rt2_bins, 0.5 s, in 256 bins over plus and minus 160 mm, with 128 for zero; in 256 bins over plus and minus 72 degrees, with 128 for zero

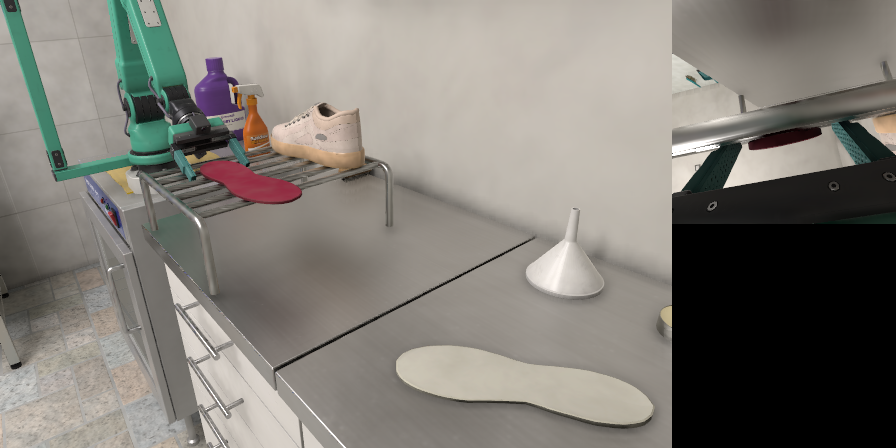R 450 1 140, 86 0 -51, 0 100 0, 102. Camera 1320 -330 426, -75 52 -42, 59 81 -5

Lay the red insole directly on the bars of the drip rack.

0 128 128 128 128 128 128 50
